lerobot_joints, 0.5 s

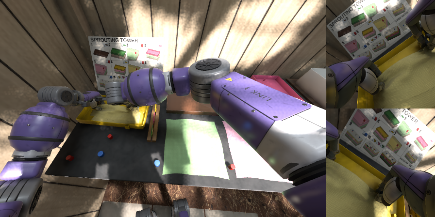R joints 107 3 -103 77 44 -81 103, 572 64 30, 1 0 -100, 95 -31 1, 2, tips 15 30 124, 21 45 124, 5 48 125, -12 47 122. L joints 58 30 -17 89 38 -71 -3, 605 237 25, 2 0 -100, -95 31 -2, 7, tips 15 -41 122, 21 -61 125, 4 -64 125, -13 -62 122. Torso joints 407. Base. Camera 169 -16 482, 61 -13 -78, -21 -98 0
{"right_j1.pos": 107.2, "right_j2.pos": 3.0, "right_j3.pos": -102.8, "right_j4.pos": 77.5, "right_j5.pos": 44.2, "right_j6.pos": -80.7, "right_j7.pos": 103.3, "right_grip.pos": 2, "right_thumb_x.pos": 15.0, "right_thumb_y.pos": 29.9, "right_thumb_z.pos": 124.0, "right_index_x.pos": 20.5, "right_index_y.pos": 45.3, "right_index_z.pos": 123.9, "right_middle_x.pos": 4.6, "right_middle_y.pos": 47.8, "right_middle_z.pos": 125.3, "right_ring_x.pos": -12.2, "right_ring_y.pos": 46.6, "right_ring_z.pos": 122.0, "left_j1.pos": 58.0, "left_j2.pos": 29.9, "left_j3.pos": -17.3, "left_j4.pos": 88.6, "left_j5.pos": 38.2, "left_j6.pos": -71.0, "left_j7.pos": -3.2, "left_grip.pos": 7, "left_thumb_x.pos": 15.2, "left_thumb_y.pos": -40.6, "left_thumb_z.pos": 121.9, "left_index_x.pos": 21.0, "left_index_y.pos": -61.4, "left_index_z.pos": 124.7, "left_middle_x.pos": 4.3, "left_middle_y.pos": -64.2, "left_middle_z.pos": 124.8, "left_ring_x.pos": -12.8, "left_ring_y.pos": -61.9, "left_ring_z.pos": 121.8, "t1.pos": 407.3, "forward.pos": 0.0, "left.pos": 0.0, "turn_left.pos": 0.0}

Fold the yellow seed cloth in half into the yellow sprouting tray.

{"right_j1.pos": 107.2, "right_j2.pos": 2.9, "right_j3.pos": -102.8, "right_j4.pos": 77.4, "right_j5.pos": 44.2, "right_j6.pos": -80.7, "right_j7.pos": 103.2, "right_grip.pos": 0, "right_thumb_x.pos": 16.3, "right_thumb_y.pos": 39.5, "right_thumb_z.pos": 122.0, "right_index_x.pos": 20.0, "right_index_y.pos": 40.5, "right_index_z.pos": 122.2, "right_middle_x.pos": 4.7, "right_middle_y.pos": 45.2, "right_middle_z.pos": 123.9, "right_ring_x.pos": -12.2, "right_ring_y.pos": 46.5, "right_ring_z.pos": 122.0, "left_j1.pos": 57.9, "left_j2.pos": 29.8, "left_j3.pos": -17.3, "left_j4.pos": 88.4, "left_j5.pos": 38.2, "left_j6.pos": -70.9, "left_j7.pos": -3.3, "left_grip.pos": 53, "left_thumb_x.pos": 15.7, "left_thumb_y.pos": -8.7, "left_thumb_z.pos": 123.9, "left_index_x.pos": 21.0, "left_index_y.pos": -74.7, "left_index_z.pos": 125.2, "left_middle_x.pos": 4.4, "left_middle_y.pos": -75.4, "left_middle_z.pos": 125.2, "left_ring_x.pos": -12.8, "left_ring_y.pos": -76.2, "left_ring_z.pos": 121.8, "t1.pos": 407.2, "forward.pos": 0.0, "left.pos": 0.0, "turn_left.pos": 0.0}
